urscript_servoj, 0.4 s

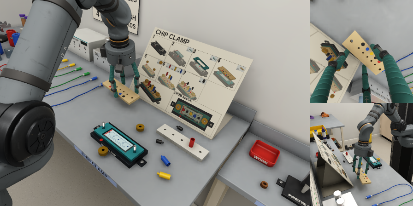R joints 67 -28 40 83 -18 55 -73, 486 -454 62, 11 -15 -98, -36 91 -18, 79. Torso joints 695. Base. Camera -195 -233 502, 72 -39 -57, -40 -91 10
servoj([1.1655, -0.4898, 0.6965, 1.4502, -0.3177, 0.9547, -1.2729])
rq_move(98)
set_torso([0.695])
set_base([0.000, 0.000, 0.0000])

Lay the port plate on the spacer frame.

servoj([1.3173, -0.6578, 0.2804, 2.1755, -0.4754, 0.3490, -0.8055])
rq_move(113)
